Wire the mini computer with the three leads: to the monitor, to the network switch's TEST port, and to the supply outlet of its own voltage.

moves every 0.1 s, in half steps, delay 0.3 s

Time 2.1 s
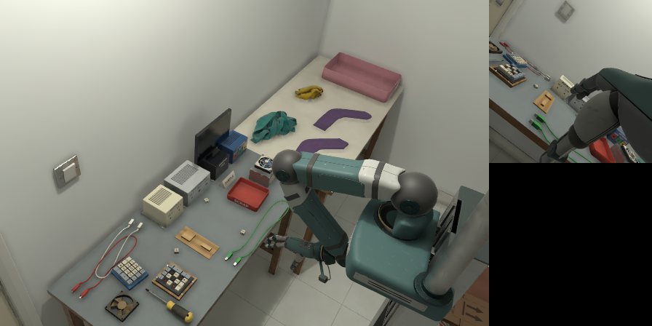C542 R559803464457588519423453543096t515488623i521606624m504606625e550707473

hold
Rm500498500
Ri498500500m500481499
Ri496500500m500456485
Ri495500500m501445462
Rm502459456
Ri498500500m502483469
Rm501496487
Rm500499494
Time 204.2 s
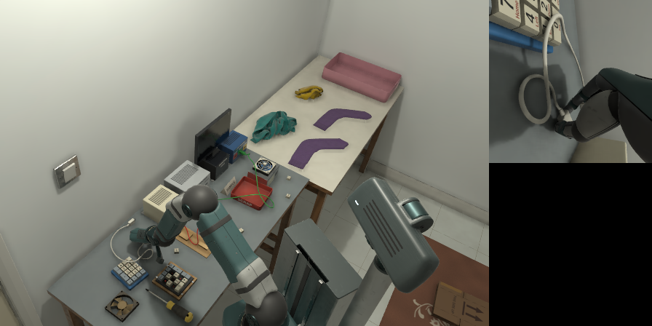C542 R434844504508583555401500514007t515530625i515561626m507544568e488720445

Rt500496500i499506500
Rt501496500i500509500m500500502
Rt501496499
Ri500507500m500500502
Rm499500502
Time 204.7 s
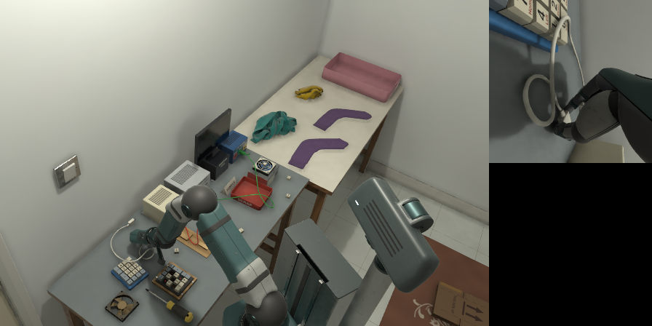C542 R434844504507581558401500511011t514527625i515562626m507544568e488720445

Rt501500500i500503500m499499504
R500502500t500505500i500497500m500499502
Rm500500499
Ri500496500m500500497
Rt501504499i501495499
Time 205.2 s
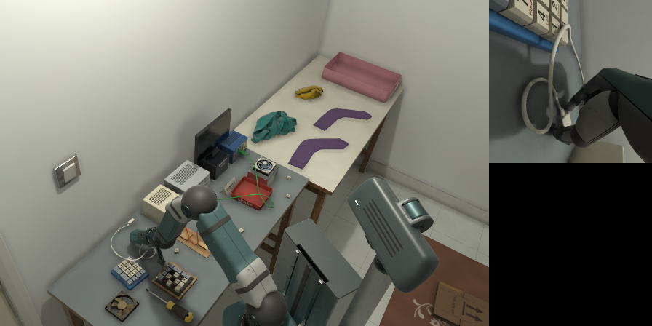C542 R434844504507581558401500511017t515524624i515568625m506543573e488720445

R503502499t501508498i501491498m500500497
R504502495500500500500t501509498i501490498m500500497
Rt501508498i502491497m500500497
R501502498m500500497
Rt501508498i502491497m500500497
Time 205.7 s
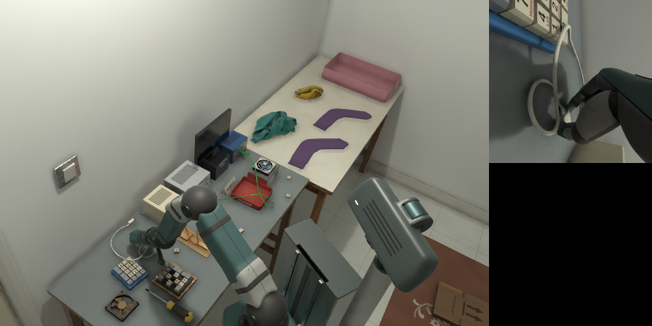C542 R434844503507581558401500511007t515531623i515563625m506543569e488720445

Ri501491498
R499502497m500501498
hold
R500498500
R500480500
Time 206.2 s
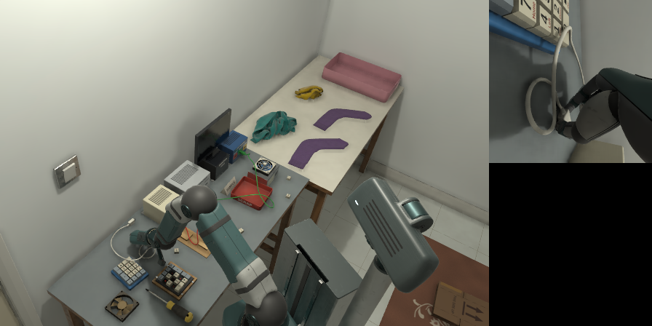C542 R435844503507581559401500511006t515532623i516562624m506543565e488720445

R501456498i501493498m500501499
R500440494497502501500t500504499i500496499
R498436489492506504500t500503500i500498500m500500501
R494438475485510507500
R493440459476516508500i501496499m500499502
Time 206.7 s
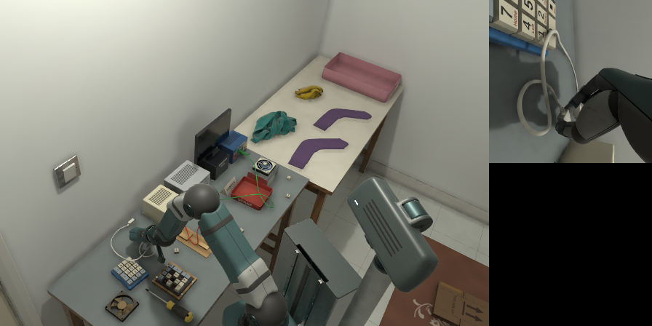C542 R435838502507581558401500511007t515531623i516562625m506545563e490717443

R493442453471520509500t501504499m500500502
R494444451471520509500t501505499i501494499
R492444451471522509500t501504499i500496499
R491444448471522509500
R488442443472520507500t500505499i500495499
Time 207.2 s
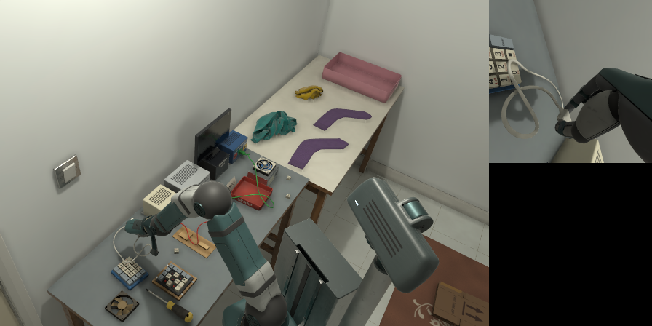C542 R433821493507591541403497525007t515531624i516563625m506544565e497703433

R487438434473518505500t500504499
R484438424477514505500t500505499i501494499
R482440417482508504500t501506498i501493498m500500499
R482442413484502503500t501508498i501492498
R480444412489496500500t501509497i501491497m500500498
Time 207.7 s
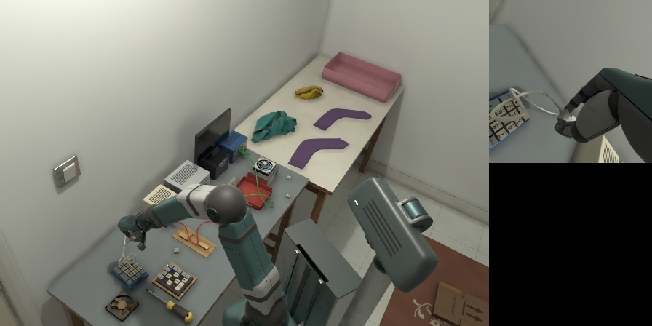C542 R431805475506599515410499543007t515531624i515563625m506544565e505693421

R479446410491492501500t501510497i502490497
R477446409493490502500t501511497
R477448409494488500500m500501499
R477450414494488500500i501490497
R482460430494492500500t501510497
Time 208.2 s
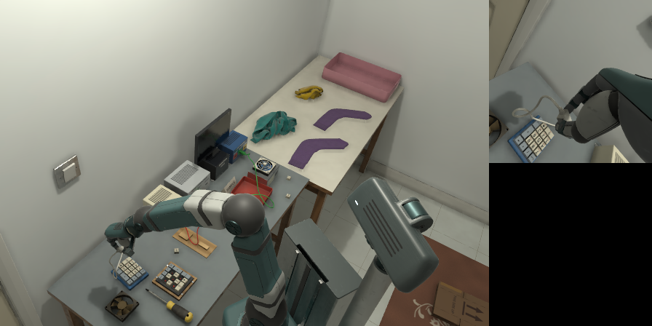C542 R426790452503600503409502542006t515532624i516562625m507544563e515686408

R488472449496494501500
R491486471
Rt501508498i502492498
Rt500505499i501495499
Rt500504499i500496499m500499501
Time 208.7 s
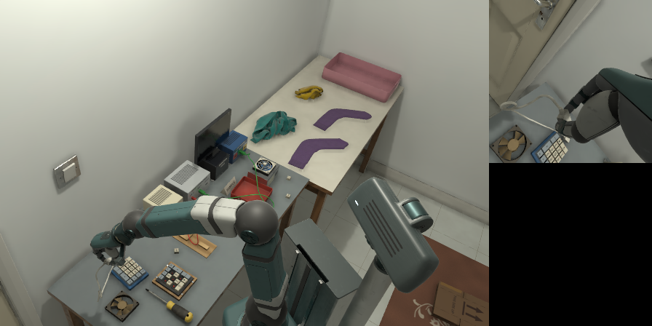C542 R422779434503600499406503534007t515532624i515562625m507545563e522684401

Rm500499502
R500494506502498501500t501506498i501494498
R501478522508494501500
R502462537512492502500t501507498i501493498m500500499
R504450550518488502500
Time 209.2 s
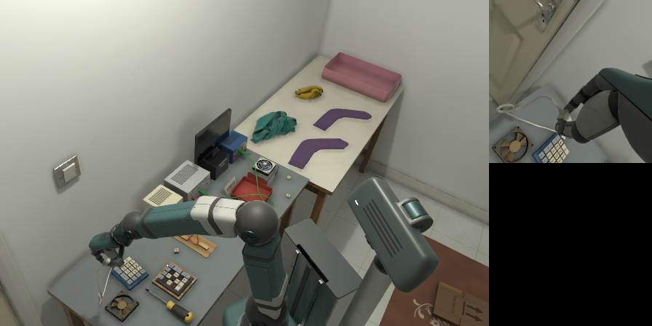C542 R422779433503600499406503534007t515531624i515563625m507544564e522684401

R503446556521486501500
R503444558523486502500t501508498i501492498m500501499
R505442559523486500500t501507499i501493498
R507442558523486500500t501509498i502491498
R508442556522488499500t500508498i501492498
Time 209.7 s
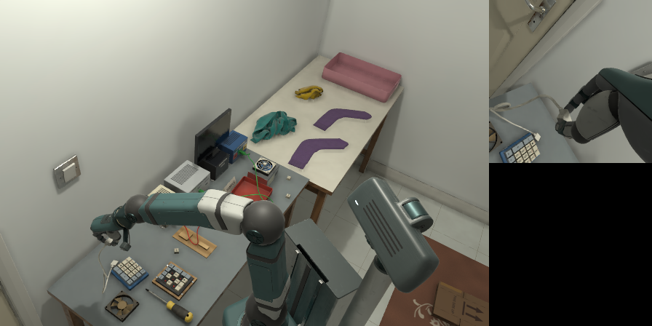C542 R422767446501599514403497524007t515532624i515562625m507544563e525683401

R510442550520490498500t501510497i501490497
R512444544520490498500t501508498i501492498
R513448541518490496500t501507498i501493498
R512450538517492495500
R513450536514492496500
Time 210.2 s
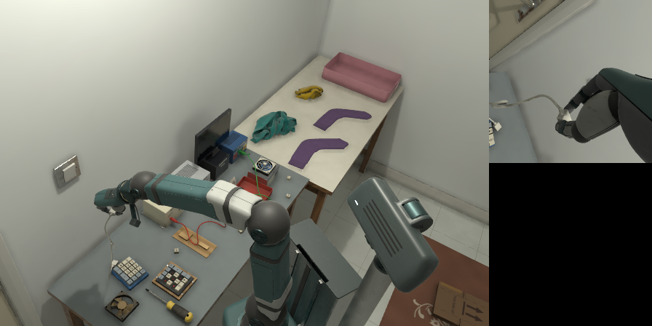C542 R424751461498594534401494512007t515532624i515562625m507545563e528683401

R514450533514492496500
R515448531514492496500
R515448531514494496500
R517448531515494495500
R517448529515494495500
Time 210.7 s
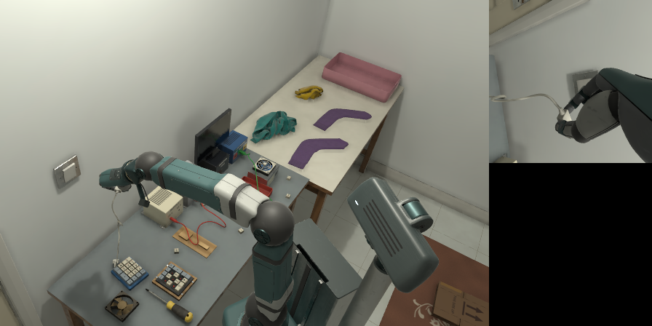C542 R427736471498588548400497503007t515532624i515562625m507545563e530683400

R517450529515494495500
R515452529513494494500
R514458526512496496500
R510470519510496497500
R506486508
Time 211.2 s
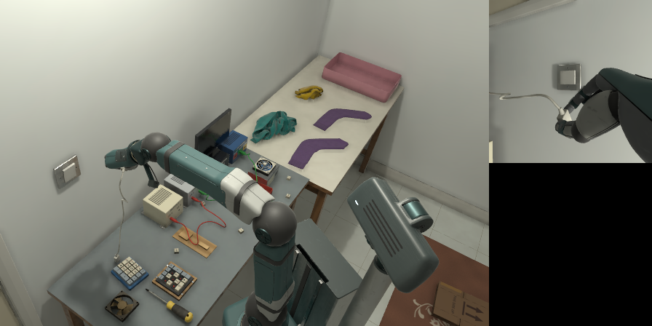C542 R431722479499581559400501496007t515532624i515562625m507545563e532682400

hold
hold
hold
hold
hold
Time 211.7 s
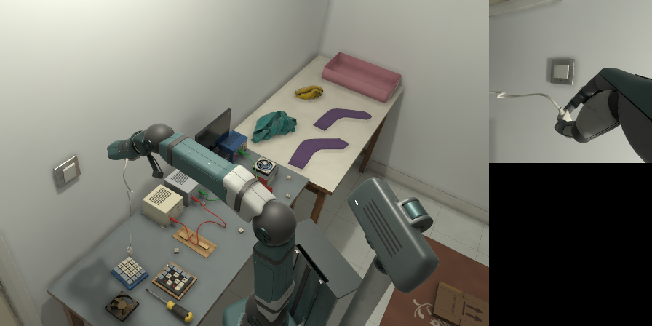C542 R432717482499578563400504494007t515532624i515562625m507545563e532683400

hold
hold
hold
hold
hold
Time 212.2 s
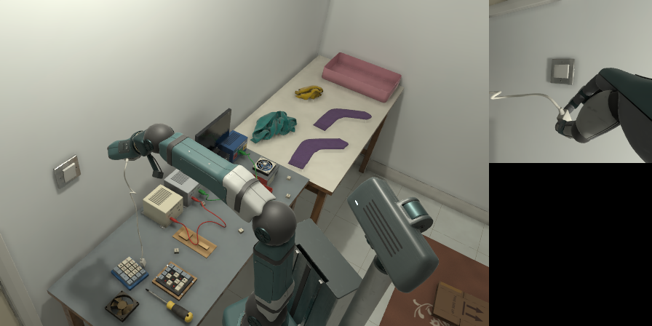C542 R433717482499578563400503494007t515532624i515562625m507545563e532682400

hold
hold
hold
hold
hold
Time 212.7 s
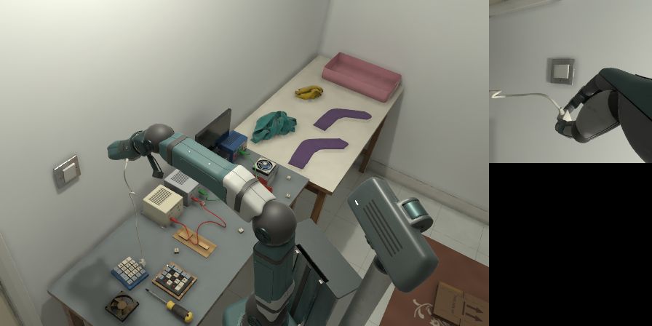C542 R433717482499578563400503494007t515532624i515562625m507545563e532682400

hold
hold
hold
hold
hold
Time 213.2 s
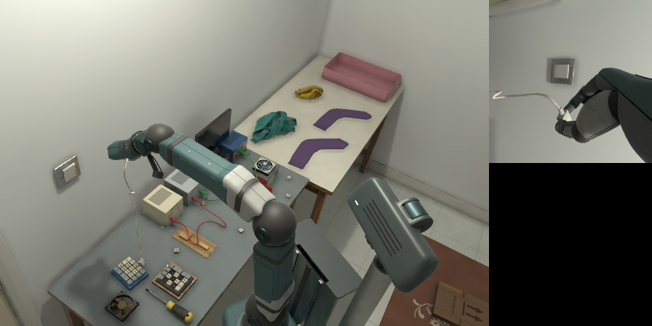C542 R433717482499578563400503494007t515532624i515562625m507545563e532682400

hold
hold
hold
hold
hold
